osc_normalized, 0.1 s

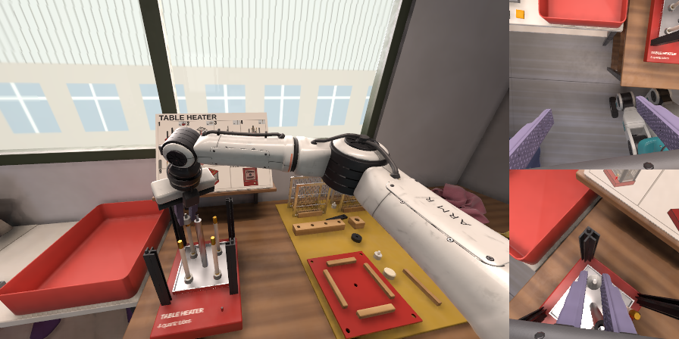R 594 14 203, 39 12 -91, 31 -95 1, 21. L 380 330 394, 0 0 -100, 0 -100 0, 128. Base. Head -21 24. Camera 157 -32 529, 86 -32 -40, -35 -94 0

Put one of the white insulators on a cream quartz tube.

[0.000, 0.000, 0.000, 0.000, 0.000, 0.000, 1.00, 0.000, 0.000, 0.000, 0.000, 0.000, 0.000, -1.00, 0.000, 0.000, 0.000, 0.000, 0.000]
